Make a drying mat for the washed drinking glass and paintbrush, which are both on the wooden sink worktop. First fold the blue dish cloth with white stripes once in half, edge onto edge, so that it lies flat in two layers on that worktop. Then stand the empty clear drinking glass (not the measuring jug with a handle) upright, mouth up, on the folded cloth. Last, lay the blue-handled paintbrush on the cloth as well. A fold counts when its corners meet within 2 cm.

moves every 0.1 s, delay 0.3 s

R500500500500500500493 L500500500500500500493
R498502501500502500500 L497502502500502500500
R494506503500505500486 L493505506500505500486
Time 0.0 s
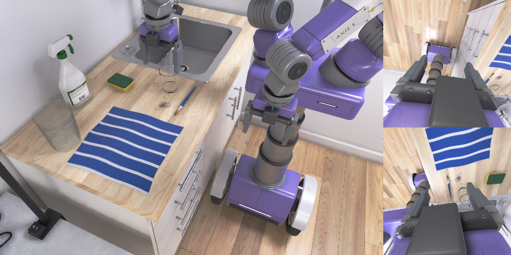C548 R479630428500600500409500541094e527536473 L550645371500600500409500541094e609548395

R488512505500509500500 L487508512499509500500
R482518507500513500480 L480512518499513501479
R478522509499516500500 L475516522499516501500
R477524510499517500493 L473517523499517501493
R476524511500518500500 L473517524499518502500
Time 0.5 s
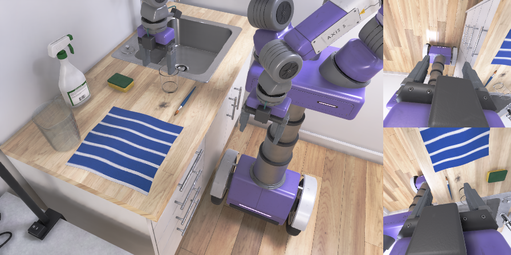C548 R476633429500600500412500548080e525537472 L547647374500600499412500548083e607549396

R476525510500519500493 L473517524499519502494
R476525510499519500500 L473517524499519501500
R476524510499518500493 L472518524499518501493
R475524510500518500500 L472518525499518501500
R476525510500519500494 L473517524499518501493
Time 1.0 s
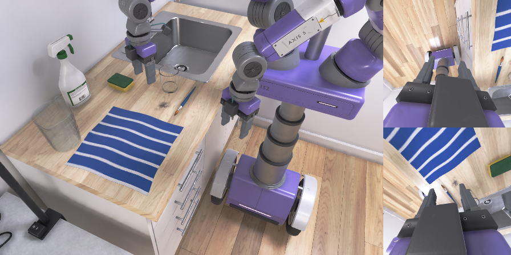C548 R463646435500600499433501574059e515544467 L532656387497600498433499574060e595556398

R476525510499519500500 L473517524499519502500
R476524510499518501493 L473518524500518502493
R476524511500518501500 L472518525499518502500
R476525510500518500493 L473517525499518501493
R475525510499518500500 L473517525499519501500
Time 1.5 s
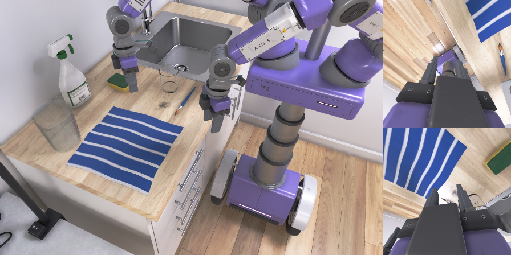C548 R450660440501600498464502593046e504555463 L517666400495600498463500593046e583567403

R475524510499518500500 L472518524499519502500
R476524511500519500500 L473518524499518502500
R477525510500519500500 L473518524499518501500
R480528508500518500500 L477521521499518501500
R484531507500517501500 L482526516499518502500
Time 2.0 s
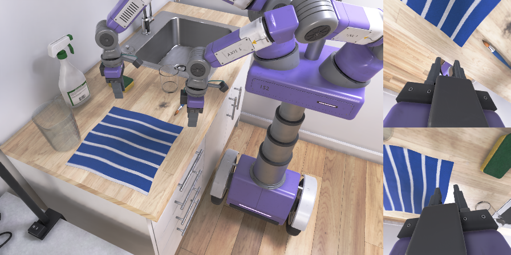C548 R436674446500600497498503600032e495570460 L502676414492600499498501600032e572582410

R491528503499514501500 L489526509499515502500
R496521501499510500500 L496521504500510501500
R499513500500506500500 L499512501500505501500
L499505499
L500501499
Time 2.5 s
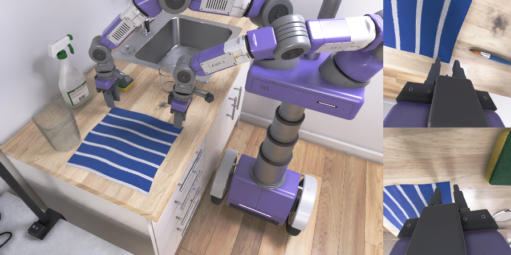C548 R426690450499600497532503595032e488587459 L491690424489599500533503594032e566601418

L500500500500500500500
hold
hold
R499503499 L500503500
R498508497 L499507499500500501500
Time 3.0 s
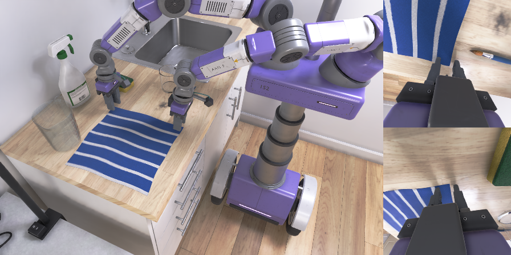C548 R426692450499600497536503593032e487590459 L490692424489599501535503594032e565604419

R497510497 L499509499501500502500
R498508499 L500508499
R500505500 L500505499
R501504500500499500494 L500503500500500500494
R500504499 L500503499
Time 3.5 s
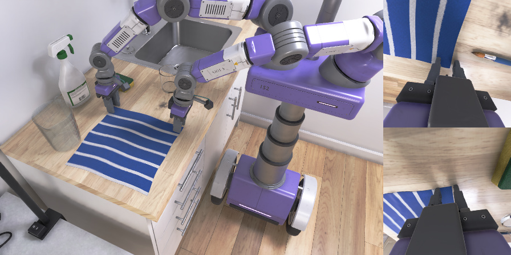C548 R425696449499600497536503593032e487593458 L490695424487599501535503594032e565605418

R499504498500500500488 L499503498500500499488
R499504498 L499503497
R500504498500500499493 L499503498500500500494
R499504497 L499503497
R499504497501500500496 L499504496500499500495
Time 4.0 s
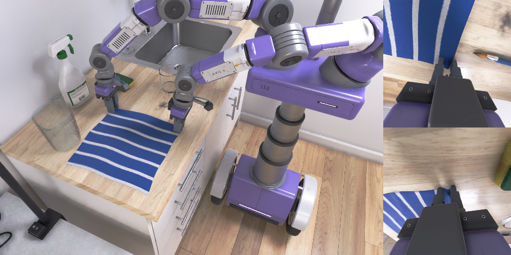C548 R425696448498600496535504594020e487594458 L490695423487599501535503594020e565606418

R499504496 L499504496
R500504497500500499497 L499504497500500499500
R499504497500500499500 L499504496500500499497
R499504497 L499504496
R499504496
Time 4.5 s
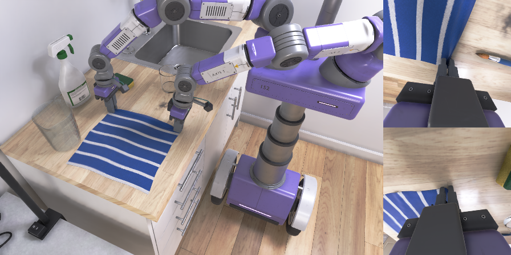C548 R424695447498600497535504594009e487595457 L489695422487599501535504594008e565607418

hold
R500504499 L500504499
L500504499500500500496
hold
L500504499500500499504
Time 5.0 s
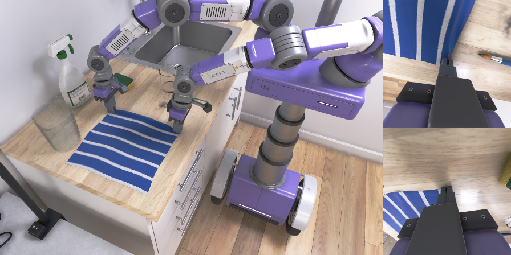C548 R424695446499600497535503594003e487596457 L489695420487599501535504594003e565608418

R501500499500500500500 L501499499
R502495499500500501500 L502493500500500500500
R501494500 L501493499
hold
L501500501
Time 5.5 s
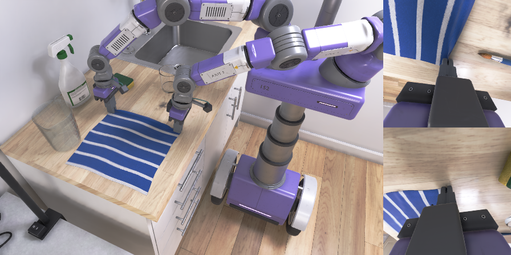C548 R424695446499600497535504594003e487596457 L489695420488599501535504594002e565608418

hold
hold
hold
R502492500 L502492500
R503482500 L503483500500500501500
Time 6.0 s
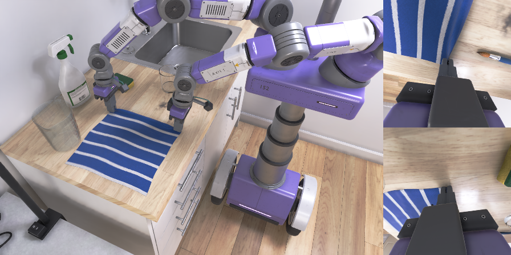C548 R424694446498600497535504594003e487593457 L489693420487599501535504594003e566605417

R505470499500500501500 L505471499
R508462500500500502500 L509463500
R512458506500500502500 L513459506500500501500
R517460512500500502500 L516461513499500501500
R520468520 L519468520
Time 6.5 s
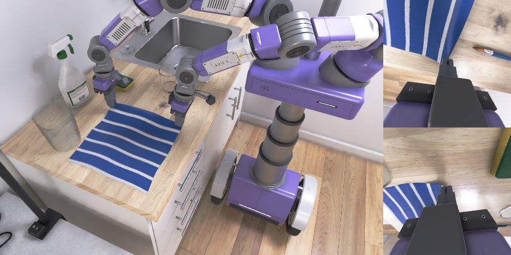C548 R426684445497600497535504594003e489586457 L491684420486599501535504594003e567597415

R521477524500500501500 L521477524500500501500
R516486521501500502500 L516487521
R510493514501500502500 L510493514500500501500
R505498507 L505498506
hold
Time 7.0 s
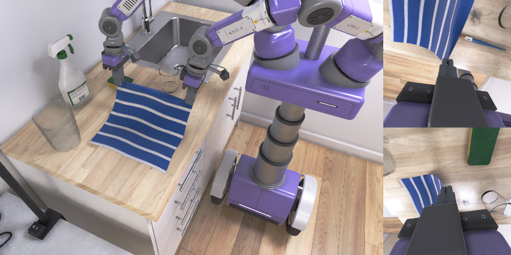C548 R436667455493600497535506594003e498563462 L501666429483599500534506594003e574574415

hold
hold
L500500500
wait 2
R497501493500500502500 L497501492
R494503484499500503500 L493502483499500502500
R490506473500500504500 L488505472
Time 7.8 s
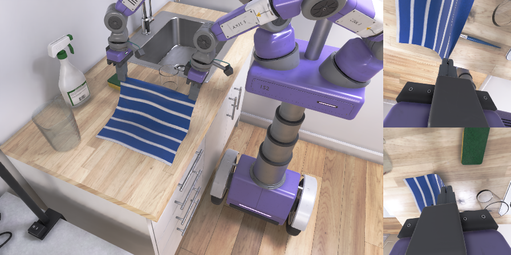C548 R438665457491600497535505594003e501560464 L503666432483599500534506594003e576570416

R486507465500500504500 L484507463499500502500
R484510461500500504500 L483510459499500502500
R484513461500500504500 L482511459499500503500
R484516463500500504500 L483515461
R484519465499500504500 L483518463499500503500
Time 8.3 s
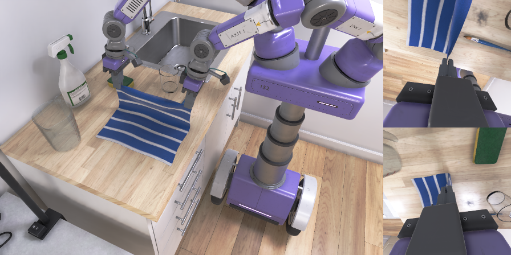C548 R434668447486599497535508593003e499563458 L498667420481598499534508594003e575575411

R485524467499500504500 L484524466499500503500
R487529471500500504500 L486529468499500503500
R489531476500500504500 L488532473499500503500
R491530480499500504500 L490532479499499504500
R494524487499500503500 L493526487499499504500
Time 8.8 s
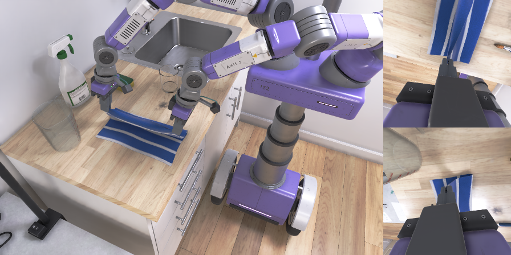C548 R426676428480598496534510593003e495576446 L489675401476597497534511593003e572591404

R497517493500500503500 L496518493498500503500
R499508498 L498509497
R500502499 L499502499500500501500
hold
L500500500
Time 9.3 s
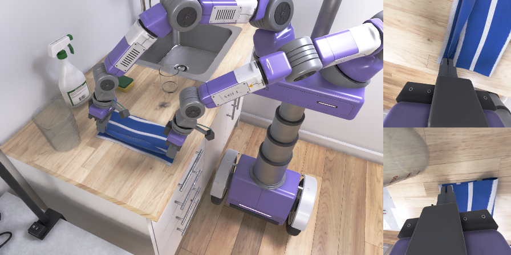C548 R421692417473596497534513593003e493591439 L484692389471595495533515593003e570609404

hold
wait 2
L499490496499500501500
L497481492499500502500
L497488491499500502500
L498503493499500502500
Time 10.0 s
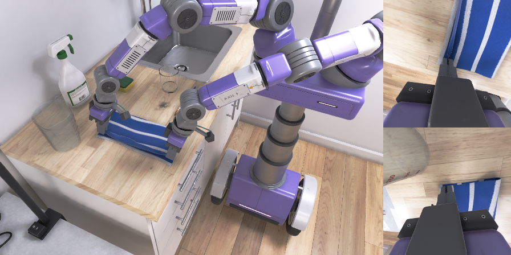C548 R421692417473596496533513593003e494591438 L484692389470595495533515593003e570609404

L498512495499500502500
L499514497499500502500
L500510499
hold
hold
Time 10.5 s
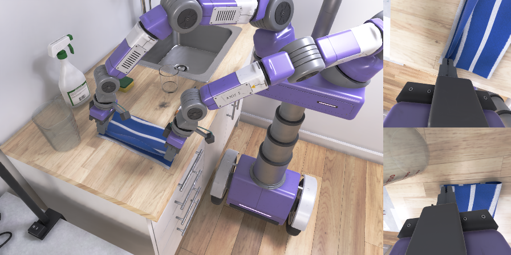C548 R421692417473596496533513593003e494591438 L482690385466594494532518593003e571608402

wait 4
R500500500499500500529 L500500500500500500529
hold
R500500500500500500500
hold
hold
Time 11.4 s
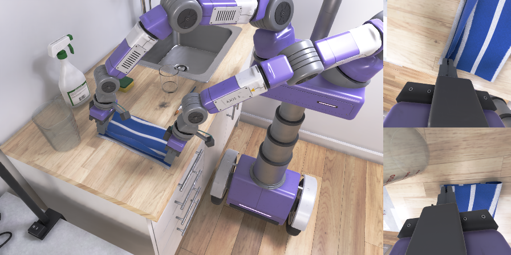C548 R421692417473596496533513593003e493591439 L482693385465593493532519593003e571609402

hold
hold
hold
R497500497501500502500 L498499497500500502500
R492499491502500506500 L495496491498500505500
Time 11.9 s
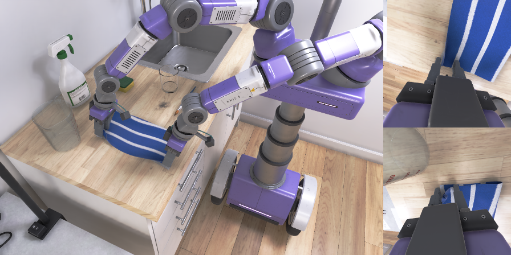C548 R421692417473596496533513593032e493591439 L482693385465593493532519593032e571609402

R489498485503501508500 L493496486497500507500
R487499483504501509500 L492497483497499507500
R488501484503500508500 L493500484497499506500
R490502486502500506500 L493502487498500505500
R492503490502501504500 L495503491498500505500
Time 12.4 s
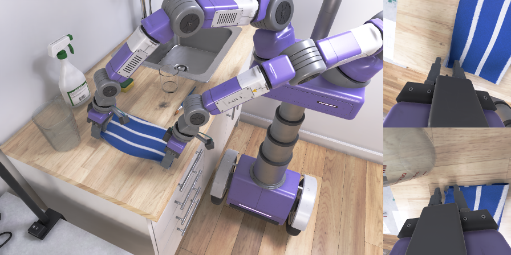C548 R419692414467595498533513594032e495593434 L481691382461591491531522592032e572608401

R496503495501501503500 L498503495498500504500
R499502498501500502500 L499502499499500503500
L500502500
hold
hold
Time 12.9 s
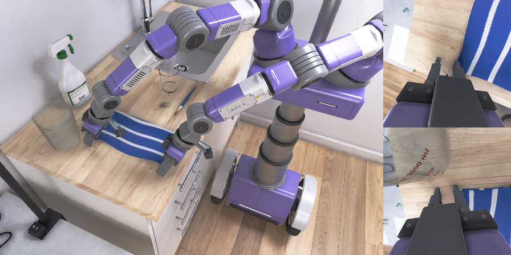C548 R413693407456590503533513594032e498600428 L477692375451586487527530591032e573610399

R502495503 L501493500500499499500
R504486506500499500500 L503484499501498497500
R507473509500497499500 L512473497502497495500
R511463511500497499500 L524467493503495493500
R513457514501496498500 L537470488504494492500e520456481
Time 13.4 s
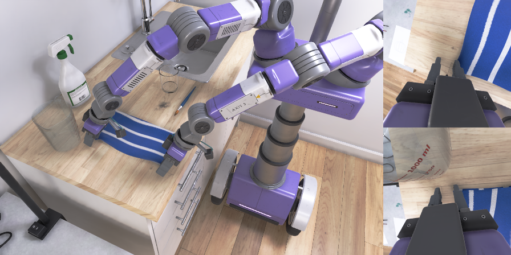C548 R414693407456590504532512594032e498599427 L478691375450586486526530592032e573608398

R515456517501495497504 L547479485504495492500
R519459521502494497500 L551483483504495492500
R523465526502491496512 L552484483504495492500
R528474532502488494500 L552484484504495492500
R532484536503487493510 L552484484504495492500
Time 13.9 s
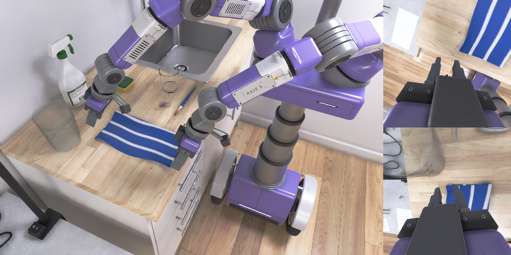C548 R420673414458591501526511596032e502576433 L493677370462592488521522595032e580588391

R533493538504485493500 L551484483504495492500
R534498538503484492509 L552485482504494492500
R535500539503485492500 L552485483504494491500
R535501539504485492510 L551484484504495491500
R534501539504484492500 L551483484504495492500
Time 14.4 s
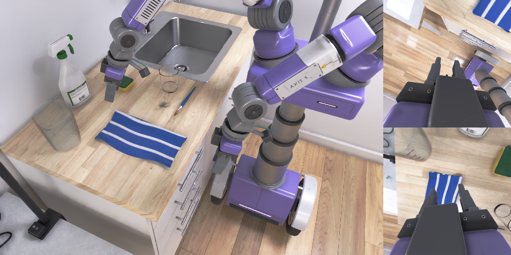C548 R435660432467594497504504600054e508555450 L521667361476597491514513598032e597571383

R534501539503484492509 L551484483503495492500
R535500539503484492500 L547485485503495493500
R535500539503484493509 L542486487503496493500
R535502539503485493500 L531490490503497495500
R534504539503486493500 L519494493502498497500
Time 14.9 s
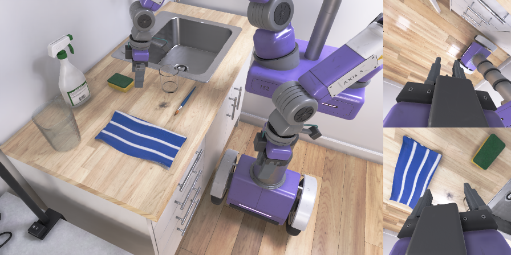C548 R455660453483598496474499597082e513546469 L550658352492600496505504600032e613560379

R530508536503487493500 L509497497
R525511530503489494500
R518510521502493496500
R511507513501496498500
R506504506
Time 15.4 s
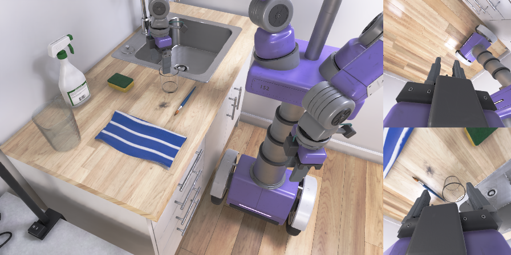C548 R473662475496600498448500585091e518542479 L565653347499600500500500600032e622556378

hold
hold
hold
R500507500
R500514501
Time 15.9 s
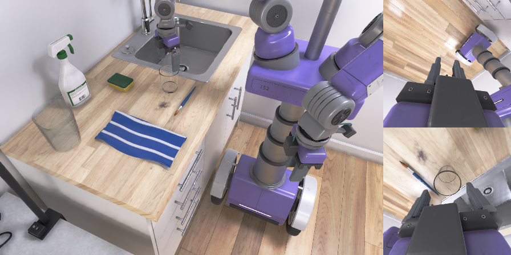C548 R479665481500600500442500581091e518543481 L565653347500600500500500600032e622556378

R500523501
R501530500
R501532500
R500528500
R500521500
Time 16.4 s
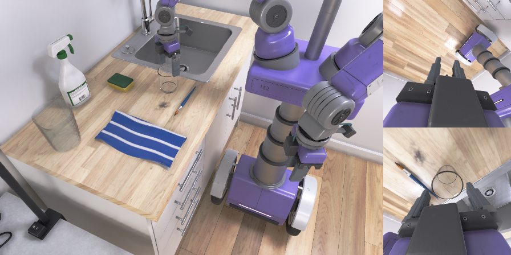C548 R479673481500600500442500581091e513546480 L565653347499600500500500600032e622556378

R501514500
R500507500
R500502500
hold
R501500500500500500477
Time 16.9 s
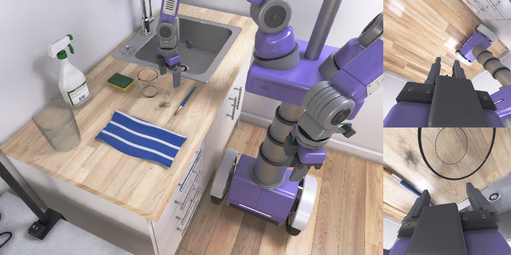C548 R480685481500600500442500581091e504555479 L565653347499600500500500600032e622556378

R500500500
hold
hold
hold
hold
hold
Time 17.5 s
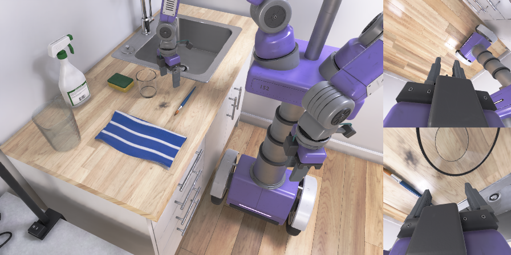C548 R479686481500600500442500581077e503556480 L565653347500600500500500600032e622556378

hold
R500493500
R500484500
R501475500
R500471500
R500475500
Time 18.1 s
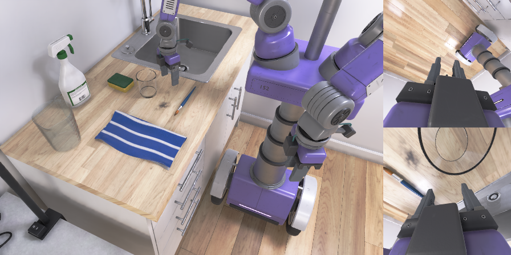C548 R479683481500600500442500581068e504555479 L565654347500600500500500600032e622556378

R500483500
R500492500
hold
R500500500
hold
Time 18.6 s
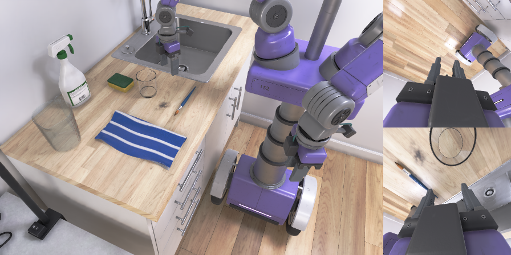C548 R480671482500600500442500581068e513546480 L565653347500600500500500600032e622556378

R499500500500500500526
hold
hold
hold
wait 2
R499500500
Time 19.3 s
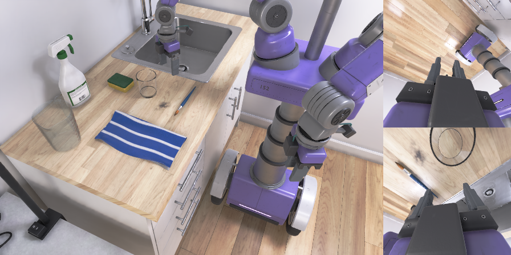C548 R479671481500600500442500581077e514546480 L565653347500600500500500600032e622556378

R494500498500503500500
R486499495500506500500
R476498491500510500500
R468497488500514500500
R465497487500516500500
R465499488500516500500
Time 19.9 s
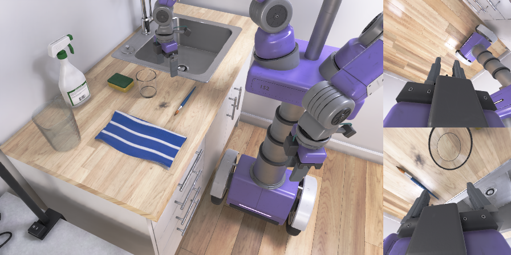C548 R476671480500600500446500584094e513547479 L565653347499600500500500600032e622556378

R473509490500512500500
R482521493500507501500
R491529497500504501500
R498531500
R501524500
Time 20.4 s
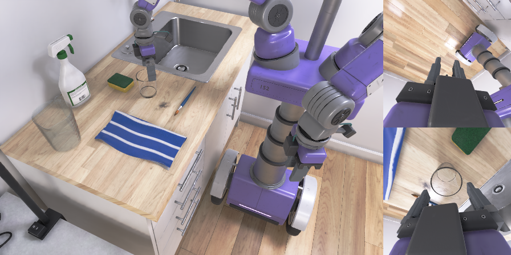C548 R459671474501600500470500595094e505554473 L565653347499600500500500600032e622556378

R500515501
R500507500
hold
hold
R500500500500500500474
